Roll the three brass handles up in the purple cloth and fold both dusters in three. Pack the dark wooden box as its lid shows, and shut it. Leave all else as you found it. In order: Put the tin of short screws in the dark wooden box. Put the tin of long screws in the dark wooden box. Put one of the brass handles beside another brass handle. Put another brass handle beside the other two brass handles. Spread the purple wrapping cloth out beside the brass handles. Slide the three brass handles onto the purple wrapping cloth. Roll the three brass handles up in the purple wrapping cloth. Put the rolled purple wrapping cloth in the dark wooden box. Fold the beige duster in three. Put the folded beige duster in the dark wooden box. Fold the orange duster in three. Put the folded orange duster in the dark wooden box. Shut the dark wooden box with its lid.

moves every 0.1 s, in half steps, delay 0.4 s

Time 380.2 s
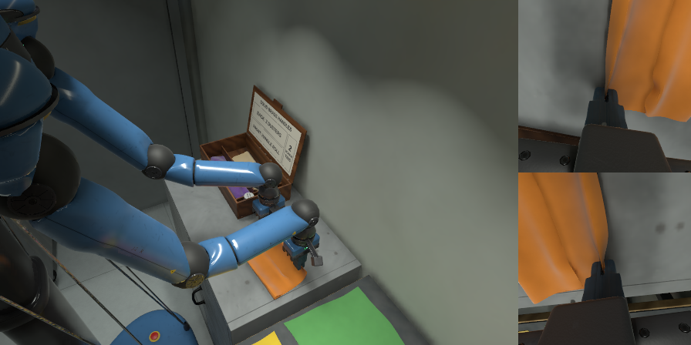C541 R530712390501600500586499552003e461648349 L507712428500600500415500448003e429638424

R495492496502498499500 L494490498501500496500
R491484495503498497500 L491480495504498495500
R488484492504498495500 L488480492504498495500
R486486490504498493500 L484482491504500495500
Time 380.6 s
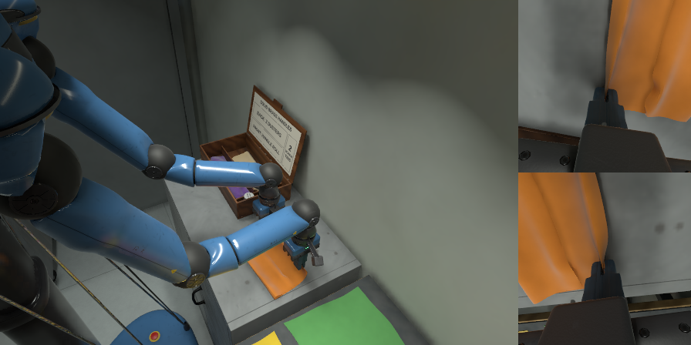C541 R530712390501600500586499552003e461648349 L507712428500600500415500448003e429638424

R486488490505498491500 L482484489505498491500
R484490489505498491500 L481486486507498490500
R482494489507498490500 L477490485507498490500
R482496489507498490500 L475492486507496490500
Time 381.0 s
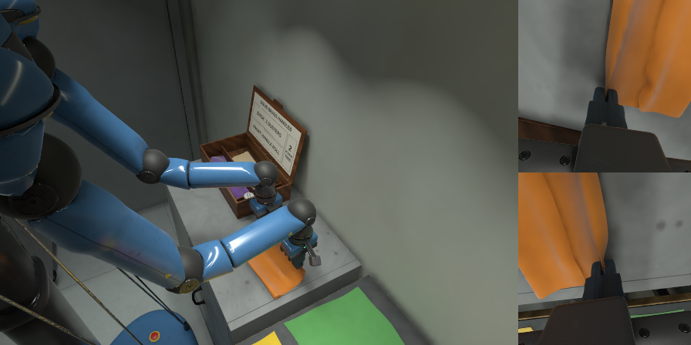C541 R528709389505600503585494553003e456651346 L505708426504600502415505447003e423643422

R481498488507498490500 L475496484507498490500
R479500488508498488500 L475500484508498488500
R479504486508498486500 L474504482508498488500
R481504486508496486500 L473506484510496488500
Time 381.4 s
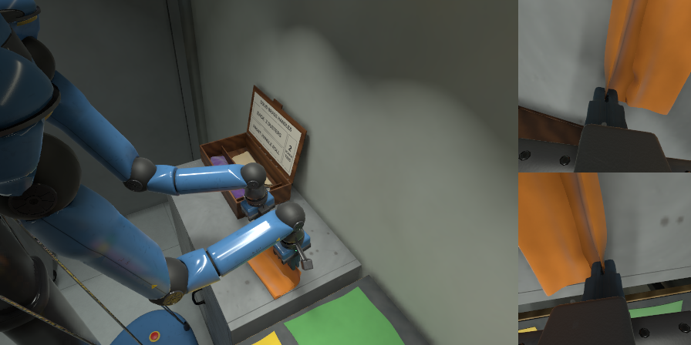C541 R524707386513599508583485554003e448654341 L500706423512599508417514446003e413648420

R482506489508496488500 L475510484510496488500
R482510489507498490500 L477512485508498488500
R484514489507498490500 L481516486507498490500
R486514492507498490500 L482518489507498490500
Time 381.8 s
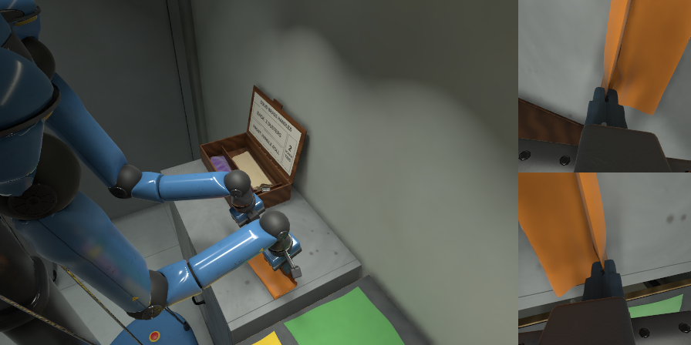C541 R520707384522596514580473554003e438657334 L494706420521597514420525445003e402653418

R490512493507498492500 L486516492507498492500
R490512493506498493500 L488516492504498493500
R491512495504498495500 L491516495504498495500
R495512496504498495500 L493516496503500497500
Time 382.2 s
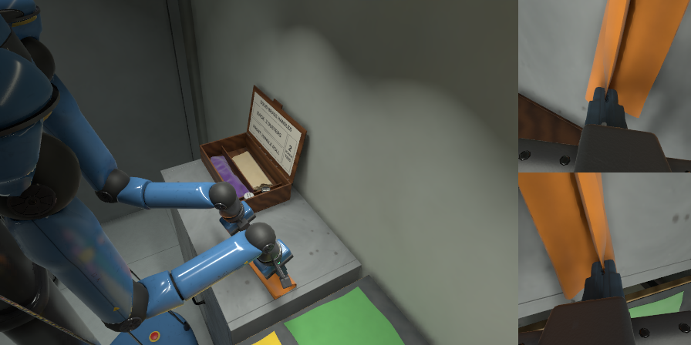C541 R516710381530593520576464554003e429658329 L490709417529594520424535446003e394655417

L496508499501500496500
hold
R500500500
L500500500
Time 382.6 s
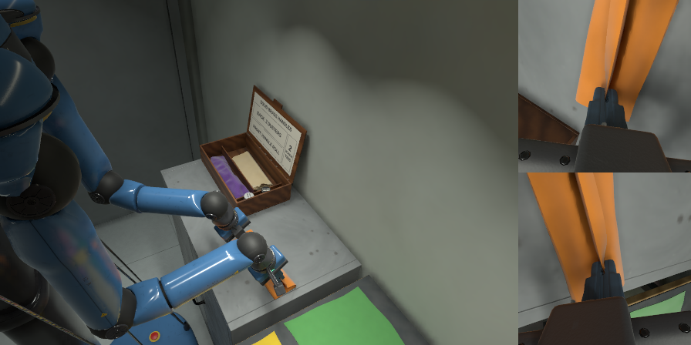C541 R514713380533591524574459554003e425658327 L488713415533592523426540446003e390656417

R498500499500500500506 L500500500502500501514
R499498498 L498498499502500501506
R497498497500500500511 L497498497500500500511
R495496496 L495496496
R493496496500500500513 L493496496499500502511
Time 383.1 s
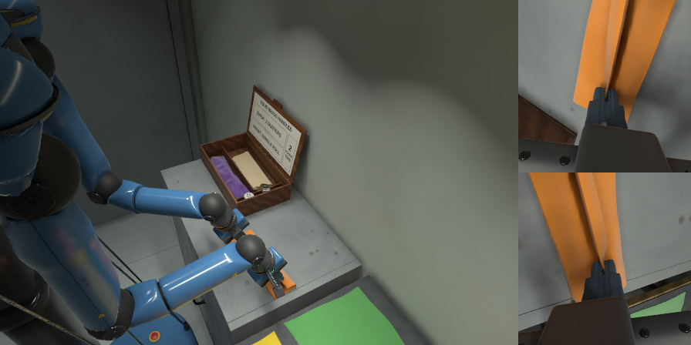C541 R514713380534591524573458554003e425658327 L487713415533591523426541446003e390656417

R492494493497500503500 L492494493497500503500
R488494490496500505504 L488494490496500505515
R488492490496500505500 L486492490496500505500
R486490490494500507500 L486490490496500507500
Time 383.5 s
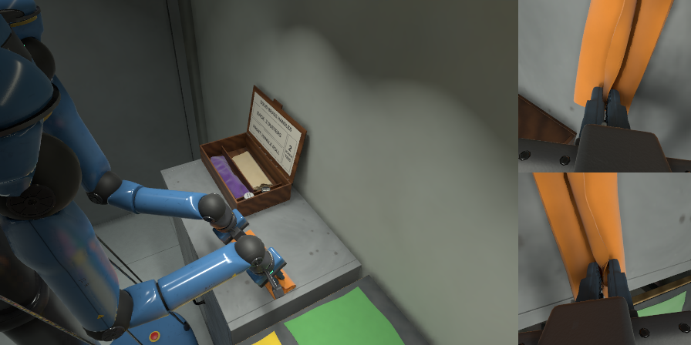C541 R513712380534591524573458554018e424658326 L487713415533591524426541446007e389656417

R486486492493500508500 L486486490493500508500
R488484492493500510504 L488482490491500510504
R490478493490500512500 L490478493490500512500
R490476493490500512500 L491476495493500510500
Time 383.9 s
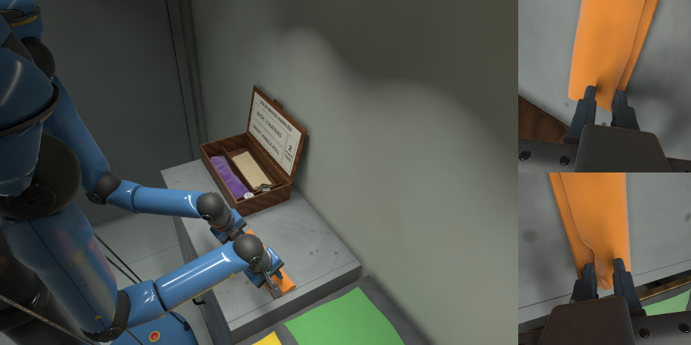C541 R511711378530593522575463555022e423658326 L484711413530593521425537445022e389656417

R495484496 L495486496496500507500
L499496498
R498500499
hold
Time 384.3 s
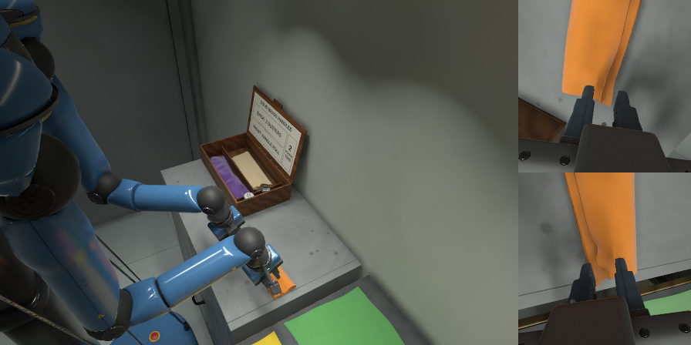C541 R508706376522596515578474557026e426658327 L481706411522597515422526443026e390656417

hold
hold
R504498501501514502500 L503496503498488499500
R507496504505526506505 L507494506496476499505
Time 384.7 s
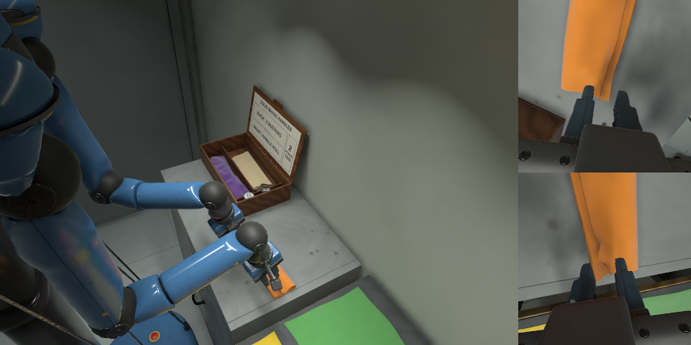C541 R508706375521597515578474557026e426658328 L481706410520597514422525443026e391656417

R507494506505528506500 L509494505494472498500
R507494504503528505500 L509496505494472498500
R507494504503530503500 L507496506494472498500
R507494504505530504500 L507496506495472496500
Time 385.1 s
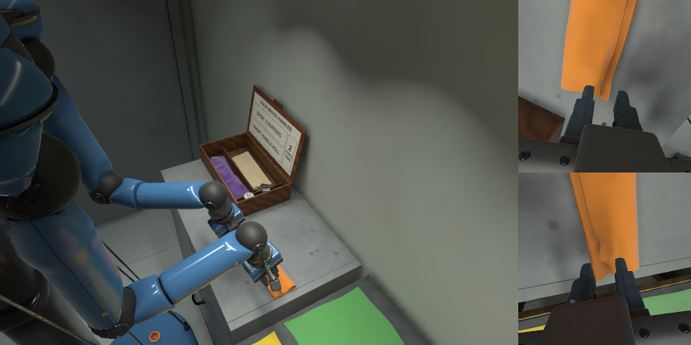C541 R508705376521597514582475551026e427658328 L481705411520597514426524438026e392655417

R505496504505528506500 L507496504495472496500
R505498504505528506500 L507496504494472498500
R507498504505530504500 L509496505494474498500
R507498504503530503500 L509498505494474498500
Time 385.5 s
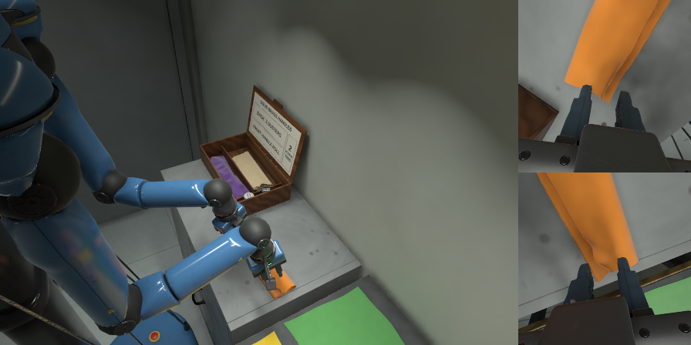C541 R510704377521597512592476531031e429658329 L483704412518597514441522422031e394655417

R507498506503528505500 L507498504494472498500
R505498504505528506500 L507498504494472498500
R505498504505528506500 L507498504494472498500
R507498504505528506500 L507500504494472498500
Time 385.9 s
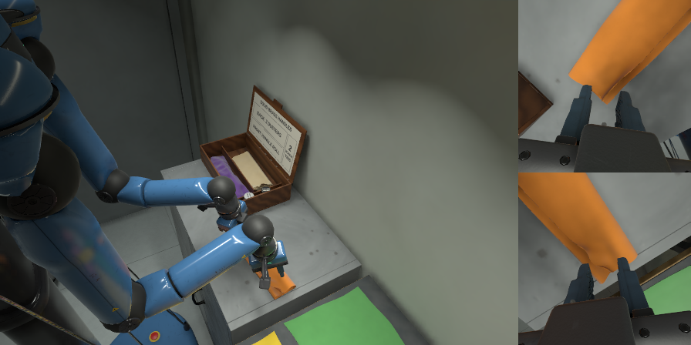C541 R511704378520597511597479508031e432658331 L485704413517598514459520411031e397654417

R507500504503530503500 L507500504495474496500
R505500504503530503500 L507500504495474496500
R505500506505528506500 L507500506494472498500
R507502506505528506500 L507502506494472498500
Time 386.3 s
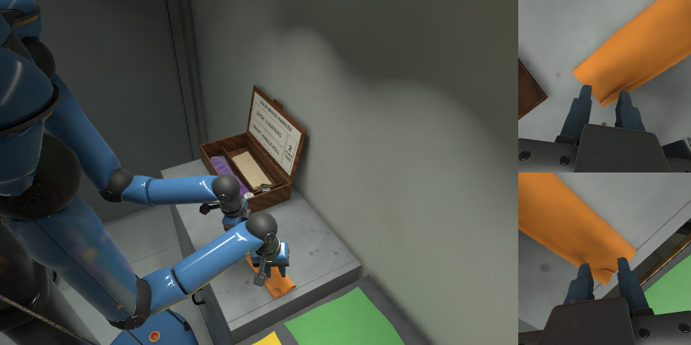C541 R513703379518598510598483486031e434657332 L487704414515598513480516403031e400653417

R507502504503528503500 L507502504494474498500
R505502504503528503500 L507502504494474498500
R505504504505528506500 L507504504494472498500
R505504504505530506500 L507504504494472498500
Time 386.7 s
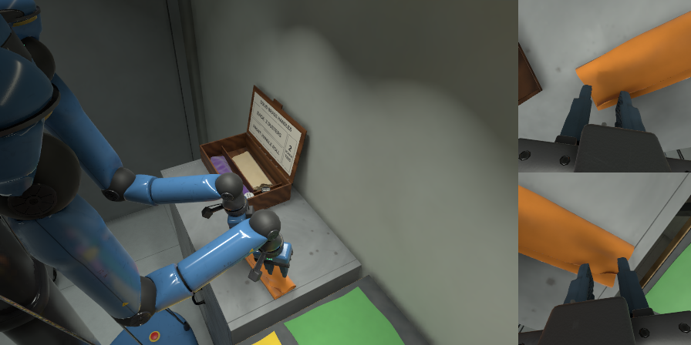C541 R514704380517598509591488461031e436657334 L489704415514598512504511401031e401653417

R507504504505530504500 L507504504495472496500
R507504506505528504500 L507504506495472496500
R505506504505528506500 L507506506494474498500
R505506504503528505500 L507506506494474498500
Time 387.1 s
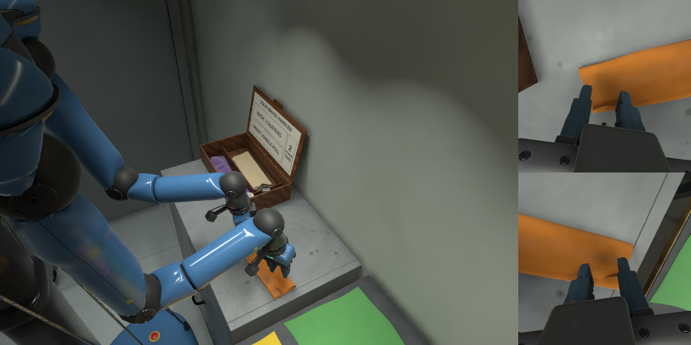C541 R515704381516598508582492444031e438657335 L490705416513599510522507403031e403652418

R507506504503528505500 L507506506494472498500
R507506506505528504500 L505506504496474499500
R503502503504518501500 L504504501498484499500
hold
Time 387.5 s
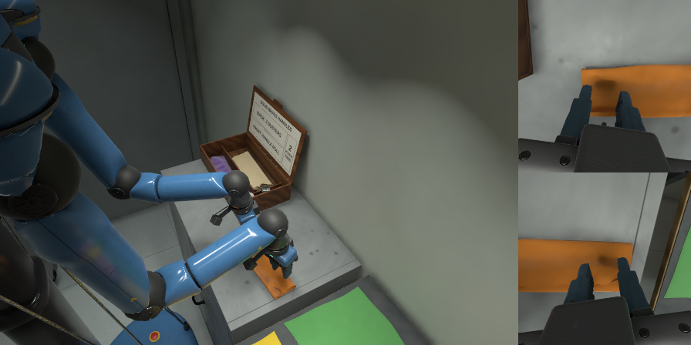C541 R517706381514599508568496427031e440656336 L492706417513599509542503409031e405652418

R498500499
hold
hold
hold
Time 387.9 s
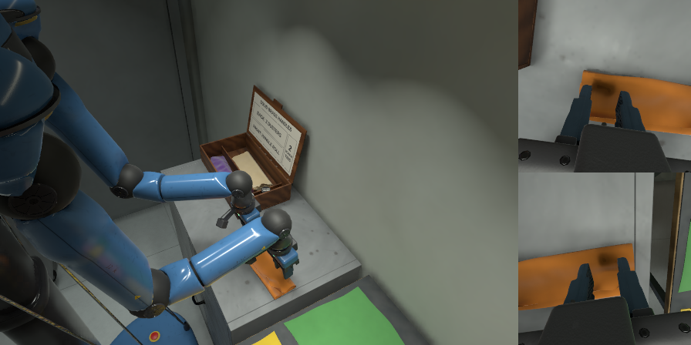C541 R518707382514599508555500416031e441656337 L493707418512599508556500417031e406651419

R497514495499500502500 L495516496
R496528491497500503500 L488530492498500501500
R493528488497500503500 L484528491497500503500
R489522488 L482518491497500503500
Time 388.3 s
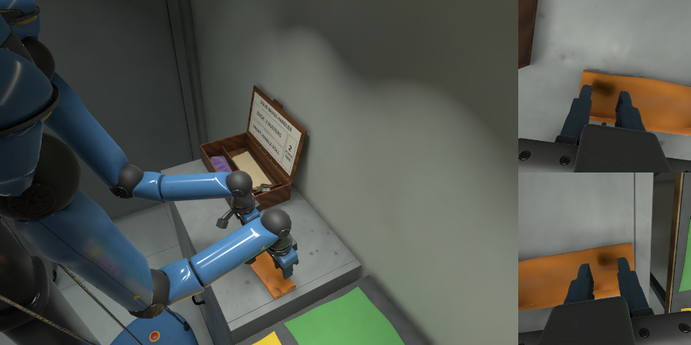C541 R518707382514599508555500417031e441656337 L493707418512599508556500417031e406651418

R483516487499500502500 L479512488
R479510486 L477506485
R477504485 L475502484
R475502484 L476500483
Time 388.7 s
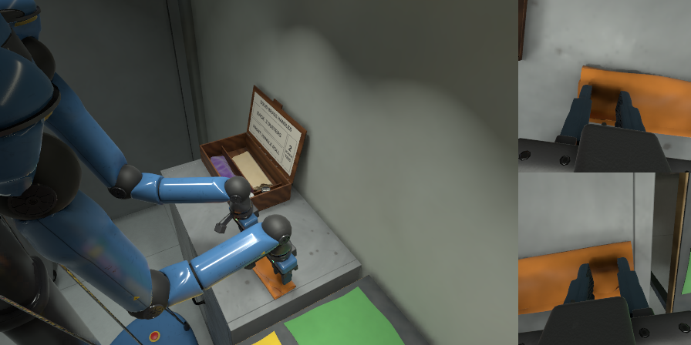C541 R516713380511599507555499417031e440656336 L490713416510599506556500417031e404652418

R479502486 L475502484
R482500489 L479502486
R484498489 L479502486
R486500490 L481500486
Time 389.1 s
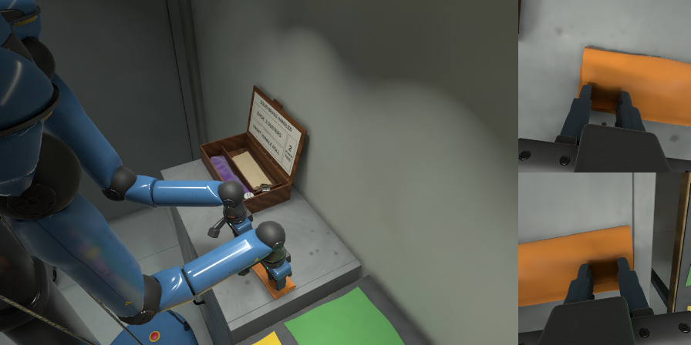C541 R511714376511599507555500417031e436657333 L484714412510599506556500417031e399654418

R488498492 L484500491
R488494492 L487498494
R490482491 L492482498
R494468492 L495468503
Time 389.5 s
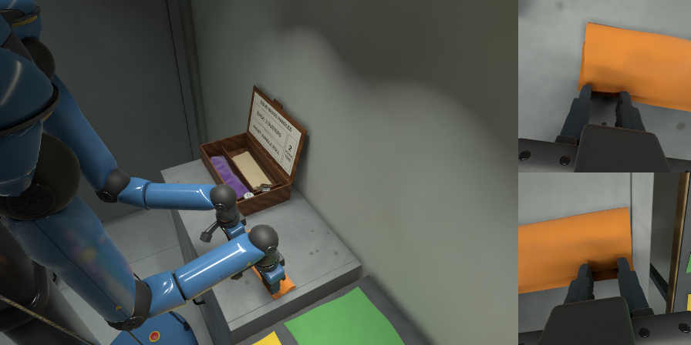C541 R508714374511599507555500417031e432658331 L479714409510599506556500417031e395655417

R497476495 L497476503
hold
hold
hold
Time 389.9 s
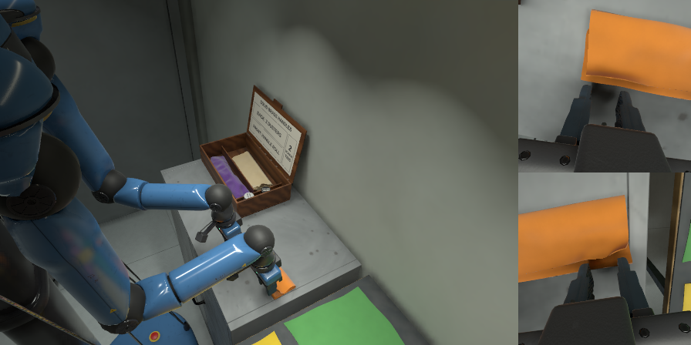C541 R506710373511599507555500417031e430658330 L478710409510599506556500417031e393655418

R518500503503500505500 L510500515494502500500
R534498504503500511500 L518500530489502501500
R536498504504500514500 L520500533487500500500
R534500506504500514500 L519500528485500500500
R527500506504498514500 L516500523485502500500
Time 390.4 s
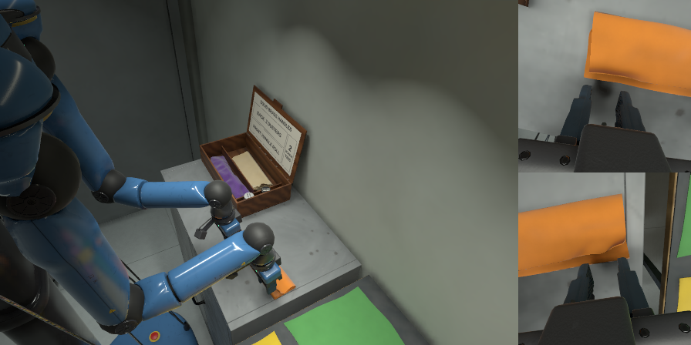C541 R506710372510599507555500417031e431658330 L478710410510599506556499417031e393655418

R522500504505500512500 L513500518487502500500
R516504503504500507500 L511504514491502502500
R515508500503500505500 L509510513494500500500
R512516501501500504500 L507516510494500498500
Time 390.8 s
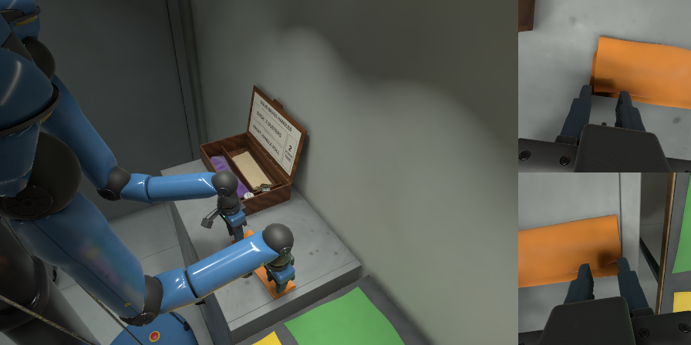C541 R514709373500599510555509417031e442656335 L482710416510599495555491417031e397654421

R510520503501500504500 L507520506496500501500
R504520501 L503518503
R502518501 L500518500
R500516500 L498518499
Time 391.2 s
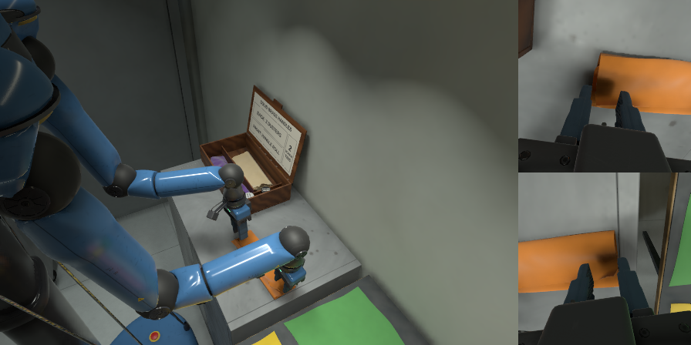C541 R518711374494599513554514417031e448655336 L485711420509599488554485417031e400654422

R498514499 L498514499
R498508499 L498508499
hold
R500500500 L500500500
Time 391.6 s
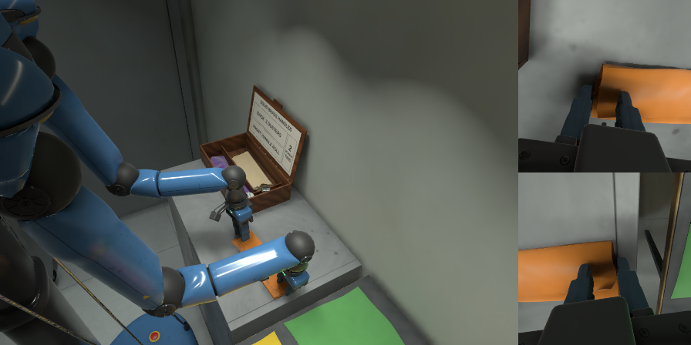C541 R519716374492599513554515417031e449654337 L485716420508599487554484418031e401653423

hold
R500500500 L500500500
R500500500 L500502500
R500502500 L500504500
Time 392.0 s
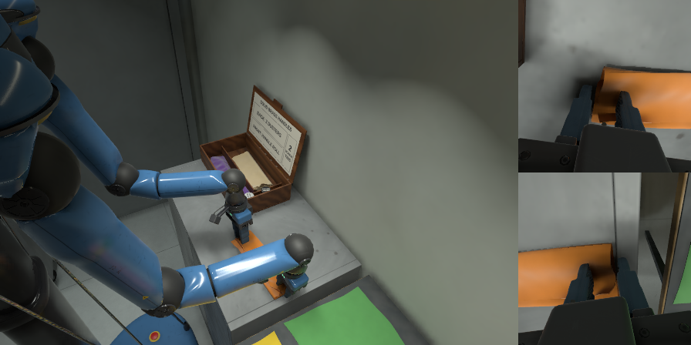C541 R519717374492599513554515417031e449654337 L485718420508599487554484418031e401653423

L500504500
R500502500500500500496 L501506498500500500496
R499502502
R499502502500500500490 L501504498498500499490
R499502504 L504504495
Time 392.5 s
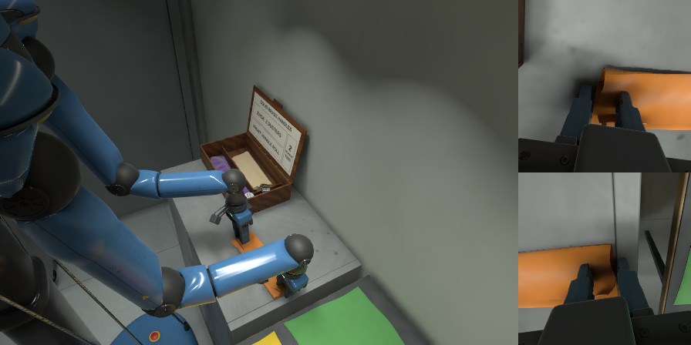C541 R518718374492599513554515417031e449654337 L485718420509599487554484418031e401653423

R499500504500500500494 L504502495500500500494
R498502506 L504504493
R496502505500500500495 L504502493500500500494
R496502507 L504504493
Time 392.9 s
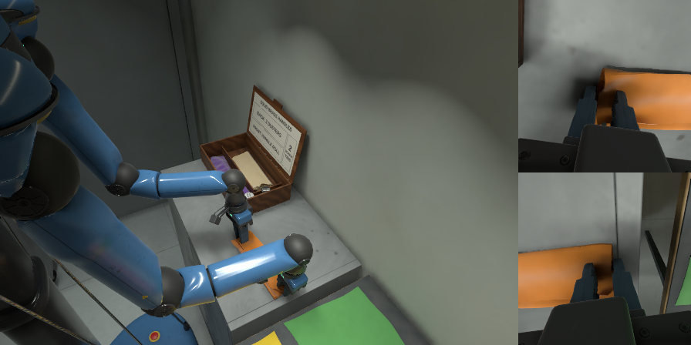C541 R518718375492599513554515417021e449654337 L485718420509599487554484418022e401653423

R496504507500500500495 L504504493498500499496
R496502505 L504504495
R494504505499500502495 L504504495500500500495
L503504497500500500495
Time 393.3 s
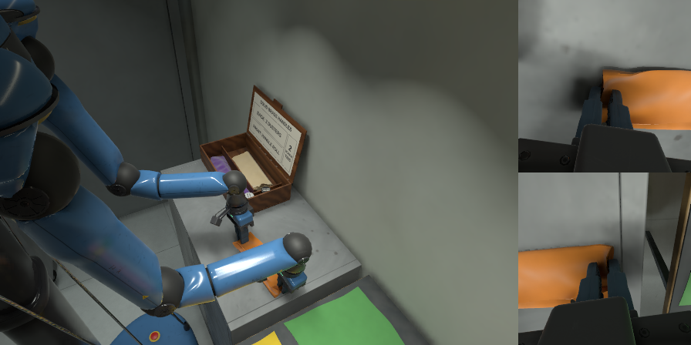C541 R517718376493599513554515417012e448655337 L486718418509599487554484417012e402653422

R498508501 L502508499
R500506500 L502506499
hold
R500506500500500500490
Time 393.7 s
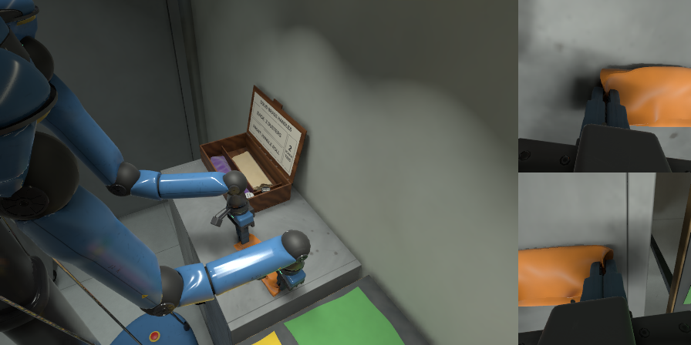C541 R517717377493599513554515417005e448654337 L487717417510599486554483418006e402653422

hold
hold
hold
R499498496 L499496502
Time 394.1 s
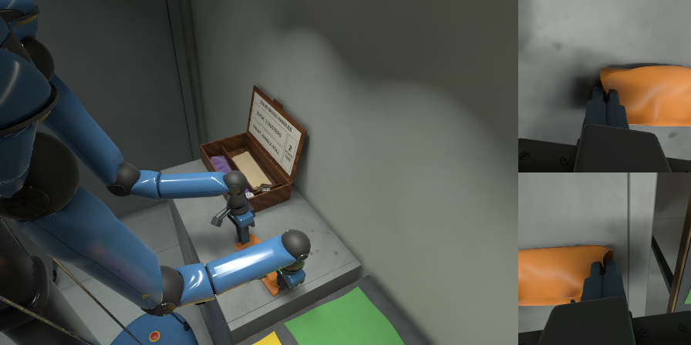C541 R517717377492599514554516417004e448654337 L487717417509599486554483418005e402653422

R499486496 L499484504
R501480496 L499478504
R501476498 L499472502
R501472498 L497472503
R499472498 L497472503
